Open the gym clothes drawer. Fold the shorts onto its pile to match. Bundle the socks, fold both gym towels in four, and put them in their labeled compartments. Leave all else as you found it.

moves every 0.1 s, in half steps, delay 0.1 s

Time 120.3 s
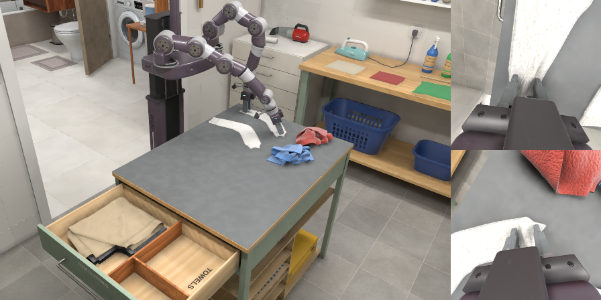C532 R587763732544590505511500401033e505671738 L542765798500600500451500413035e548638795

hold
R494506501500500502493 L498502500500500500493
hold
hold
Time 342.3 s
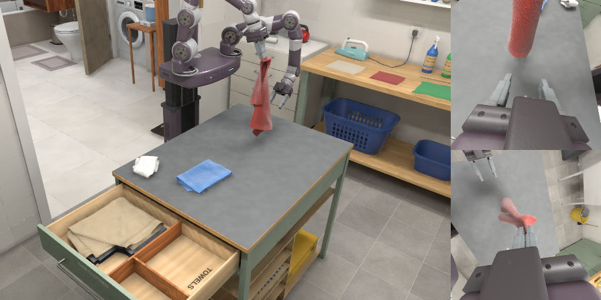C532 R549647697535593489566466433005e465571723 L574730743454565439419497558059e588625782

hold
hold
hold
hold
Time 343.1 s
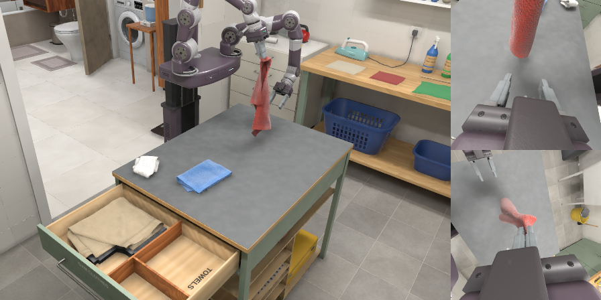C532 R549647697535593489566466433005e465571723 L574730743454565439419497558059e588625782

hold
hold
hold
hold
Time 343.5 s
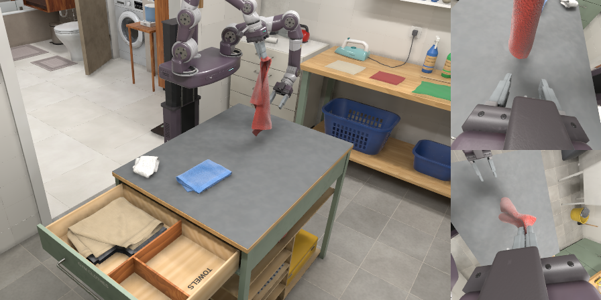C532 R549647697535593489566466433005e465571723 L574730743454565439419497558059e588625782

hold
hold
hold
hold
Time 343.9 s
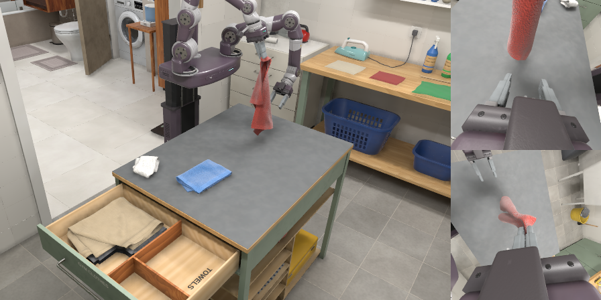C532 R549647697535593489566466433005e465571723 L574730743454565439419497558059e588625782

hold
hold
hold
hold
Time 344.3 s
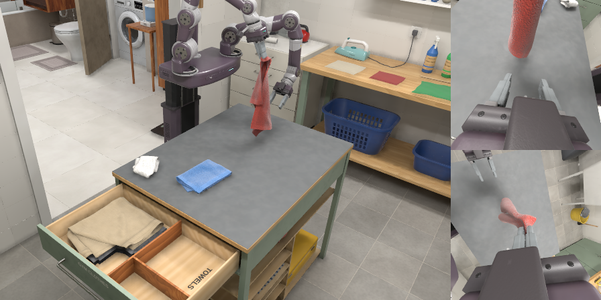C532 R549647697535593489566466433005e465571723 L574730743454565439419497558059e588625782

hold
hold
hold
hold
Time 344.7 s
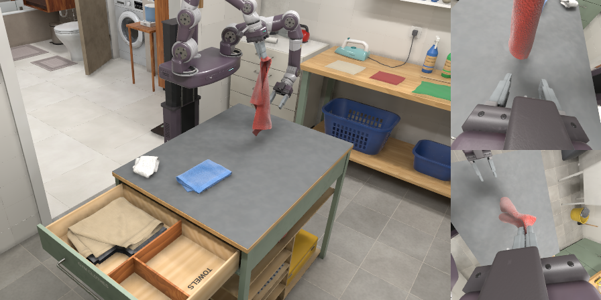C532 R549647697535593489566466433005e465571723 L574730743454565439419497558059e588625782

hold
hold
R496498500504506498500 L498498500498500500500
R496496500506516497500
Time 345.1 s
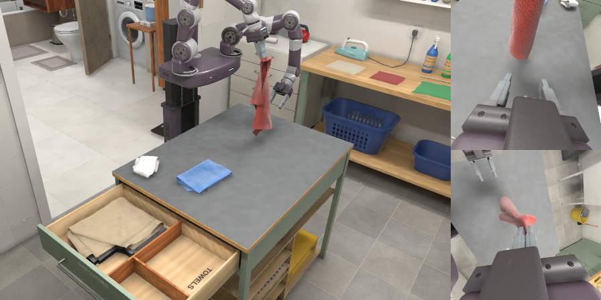C532 R549647697536593489566467433005e465571723 L574730743454564439419497558059e588625782

R498494500510524495500 L496498498496500502500
R498492500512530495500 L494498497
R498492500514534495500 L494498497496500502500
R498492500513534493500 L496498496496500502500
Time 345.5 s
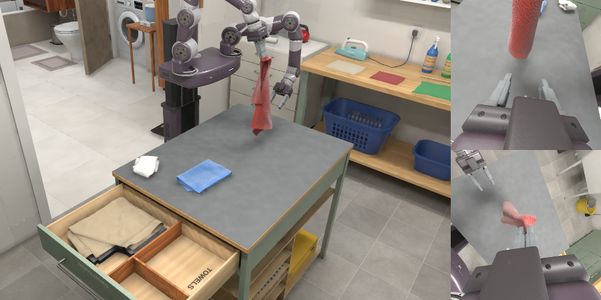C532 R549647697536593489551470420005e465571723 L574730743453562438419497558059e589626782

R496492500513534493500 L496498496496500502500
R496492500514534495500 L496496496496500502500
R496494500514534495500 L494496499496500502500
R498494500512532495500 L494498499496500502500
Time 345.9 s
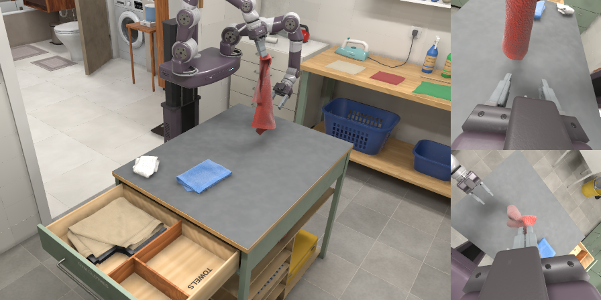C532 R549645697537592489528477407005e464571723 L573730742452560436419497558059e589627782

R498494500512532495500 L496498496496500502500
R498492500514534495500 L496496496498500504500
R496492500513534493500 L494496497498500504500
R496492500513534493500 L494498497496500502500
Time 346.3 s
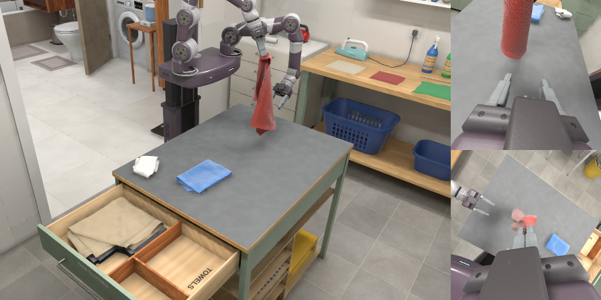C532 R549644697538592488504486401005e464571723 L573729741450557435419496559059e590628783

R496494500514532495500 L493498495
R498494500514532495500 L493498495496500502500
R498494500514534495500 L496496496496500502500
R498492500515534493500 L496498496496500502500
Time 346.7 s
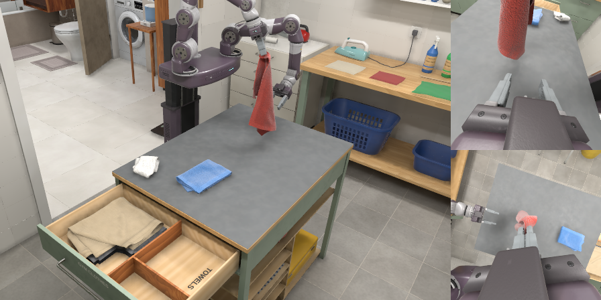C532 R549643697539591488480496402005e463571724 L572729740449554433419496559059e590629782

R496492500515532493500 L494498497496500502500
R496494500514532495500 L491498495496500502500
R496494500514534495500 L493496495496500502500
R498494500514534495500 L493496495496500502500
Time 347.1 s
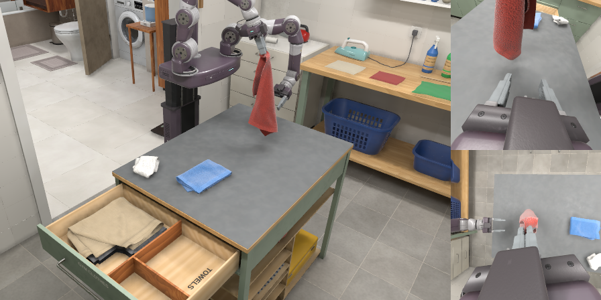C532 R549642697540591488457507410005e462571724 L571729739448552432419496559059e590631782

R498492500513532493500 L494498497496500502500
R498492500513532493500 L494498497496500502500
R496494500515534493500 L493496495496500502500
R496494500516534495500 L493496495496500502500
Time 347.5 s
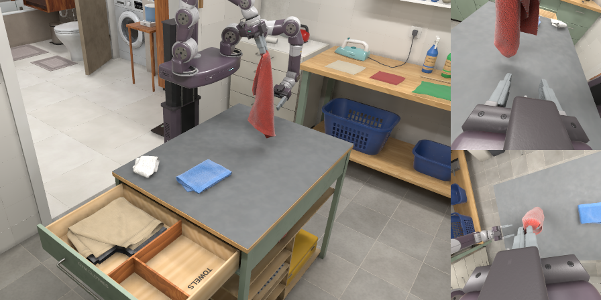C532 R550641697541590487437518424005e461571724 L570729738447549431419496559059e591632782

R496494498514532495500 L493498495498500502500
R498494500514532495500 L494498497498500502500
R498496500516532495500 L494498497498500502500
R496496500516532495500 L496498496496500502500
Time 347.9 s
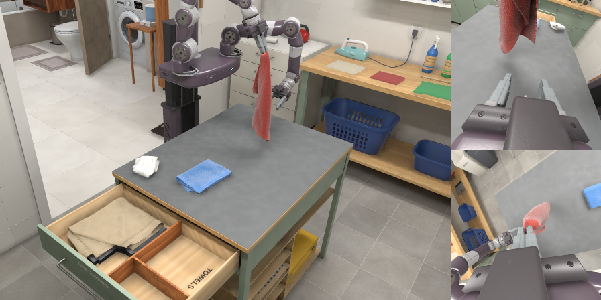C532 R550640697542590487422528444005e461571724 L569729737446547430419496559059e591633781

R496494500515532493500 L494498497
R496494500513534493500 L494498497498500502500
R496496500514534495500 L493496495498500502500
R498496500516532495500 L493498495
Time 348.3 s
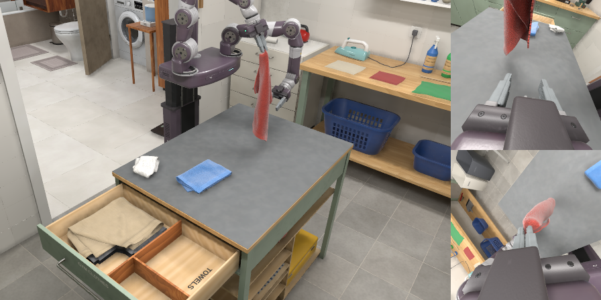C532 R549639697543589487413537468005e460571724 L569729736445545429420496559059e591634781

R498496500516532495500 L494498497498500500500
R498496500516532495500 L494498497498500502500
R496496500516532495500 L494496497496500502500
R496496500516532495500 L494498497
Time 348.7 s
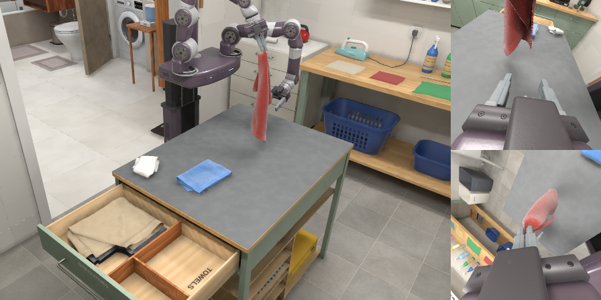C532 R550639697543589487410542493005e460571724 L568729735445543429420495559059e591635780

R496496500514532495500 L496498496498500500500
R498496500514532495500 L496498496498500502500
R498496500512526495500 L496498496
R498496500508518495500
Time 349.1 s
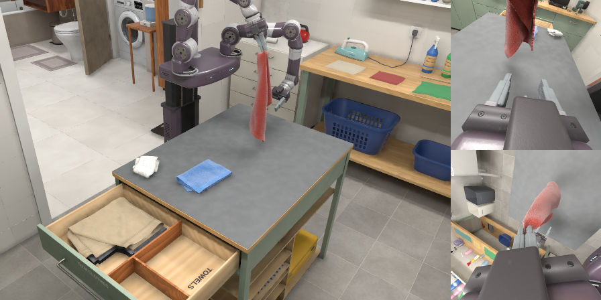C532 R550639697543589487413545519005e460571724 L567728735444541428420495559059e591636780

R496498500504508498500 L496498498
hold
hold
hold
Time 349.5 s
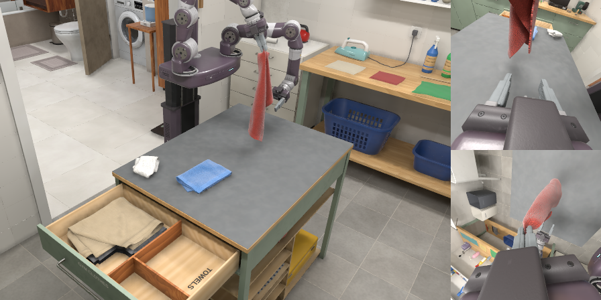C532 R550639697543589487414545525005e460571725 L567728734444541428420495559059e591636779

hold
hold
hold
R496498500500502500500
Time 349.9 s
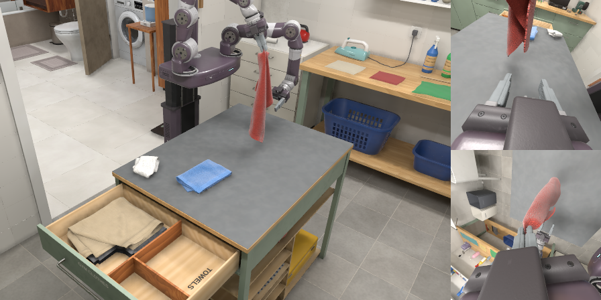C532 R550639697543589487414545524005e460571725 L567728734444541428420495559059e591636779

hold
hold
hold
hold
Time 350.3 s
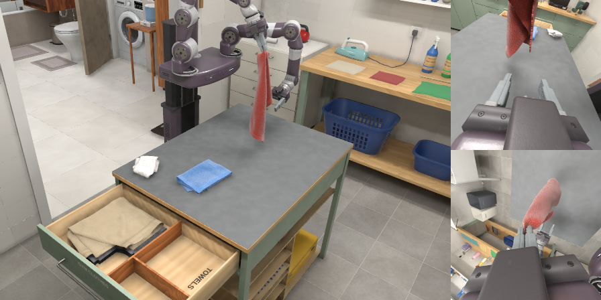C532 R550639697543589486414545525005e460571725 L567728734444541428420495559059e591636779

hold
hold
hold
hold
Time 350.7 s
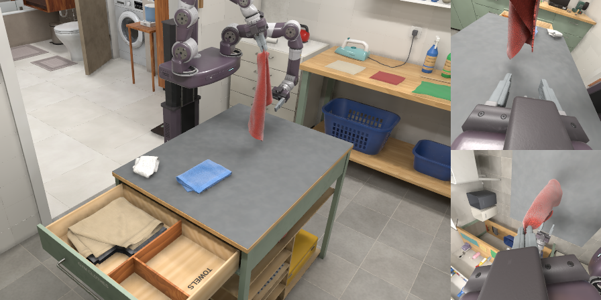C532 R549639697543589486414545525005e460571725 L567728734444541428420495559059e591636779

hold
hold
hold
hold
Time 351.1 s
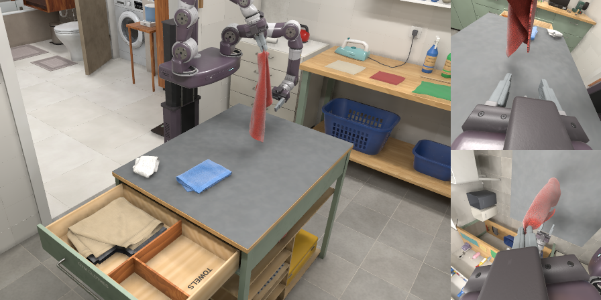C532 R549639697543589486414545525005e460571725 L567728734444541428420495559059e591636779

L487494487496500500500
L473492472494500503500
L460490460490502503500
L453488450488502503497
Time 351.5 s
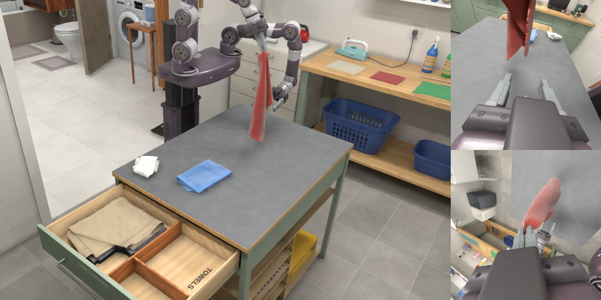C532 R550639697543589486414545525005e460571725 L564728731444538427420496560059e590637777

L451488448488500503500
L453490452488500503500
L458492456488500503500
L462494457490500503500
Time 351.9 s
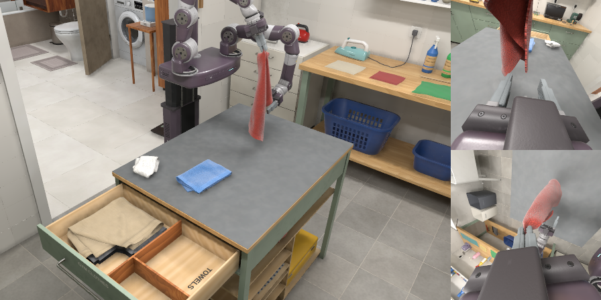C532 R549639697543589486414545525005e460571725 L554726720442531425421499561056e587639767

L466498461
L468500463498500500496
L471502465
L473504466
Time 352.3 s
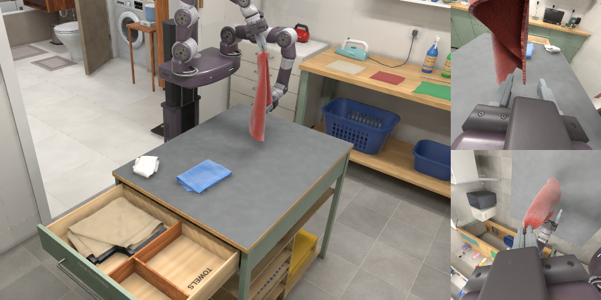C532 R549639697543589486414545525005e460571725 L548726712442528424421500561052e582641758

L475506468
L477506472
L484506479
L489504487
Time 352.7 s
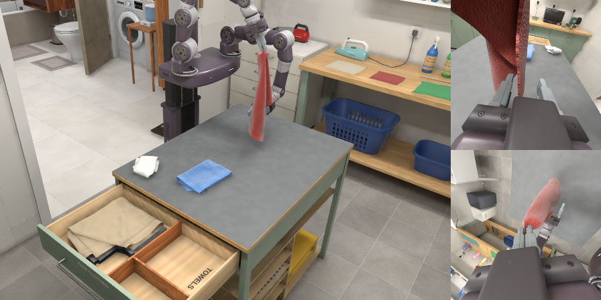C532 R549639697543589486414545525005e460571725 L543727705442528424421501561052e577642751

hold
L498500500
hold
hold
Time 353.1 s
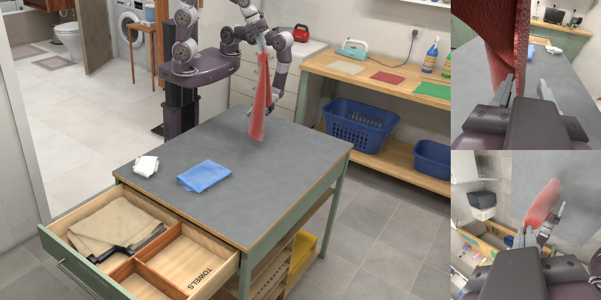C532 R549639697543589486414545525005e460571725 L542728704442528424421501561052e576643749

hold
hold
hold
hold
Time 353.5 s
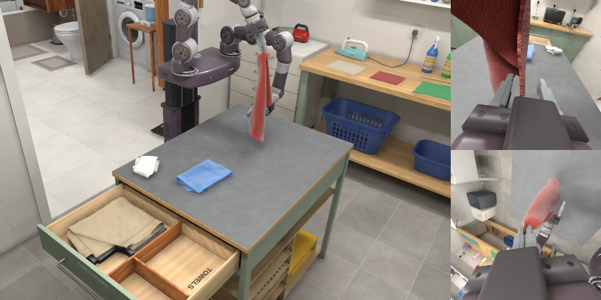C532 R549639697543589486414545525005e460571725 L542728704442528424421501561052e576643749

hold
hold
hold
hold
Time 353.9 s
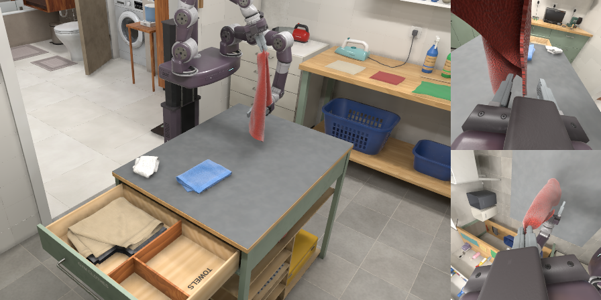C532 R549639697543589486414545525005e460571725 L542728704442528424421501561052e576643749

hold
L498498500500500500460
L498498500500500500460
L498498500500500500460
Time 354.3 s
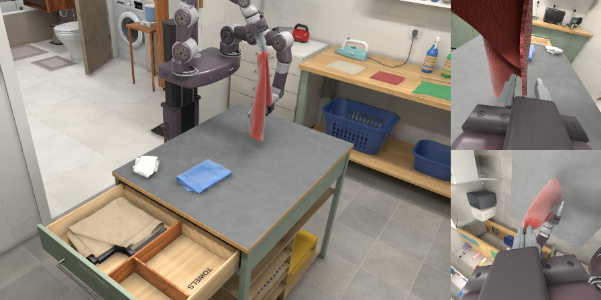C532 R549639697543589486414545525005e460571725 L542728704442528424421500561025e576643749

hold
hold
hold
hold
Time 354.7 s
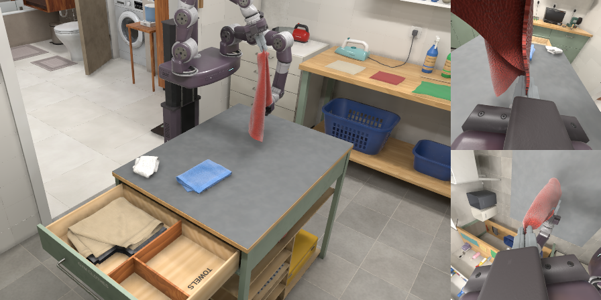C532 R549639697543589486414545525005e460571725 L542728704442528424421500561007e576643749

hold
R492498497502506498500 L509494505500498496500
R483498490504512498500 L519490510499498490500
R474500484506520497500 L532486515500498482500
R468502479508526497500 L538482517500498478500
R467504475508528497500 L538478517500496478500
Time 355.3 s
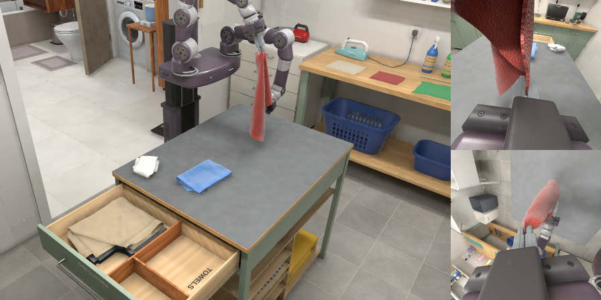C532 R547639695543589485417546533005e458571725 L546726705445532423420506560007e578639752

R469504473508528497500 L536478517500496478500
R469506471508528497500 L534478517502496476500
R471508469506530497500 L530478517504496476500
R473510466506530497500 L528476519504494476500
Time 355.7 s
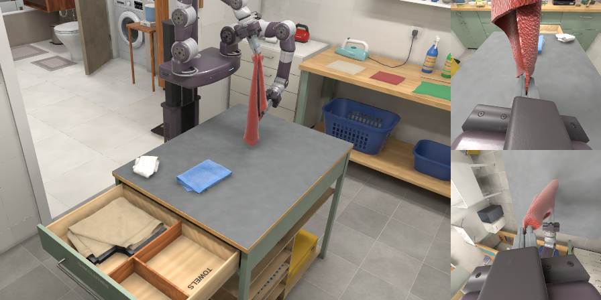C532 R541640689542589482427545552005e455571726 L554722709453541422420519557007e579630757

R473512464506528495500 L526474520506492477500
R475514464506528495500 L524474520506492477500
R474516462504528496500 L524474518506492475500
R476518460504528496500 L522474516506492475500
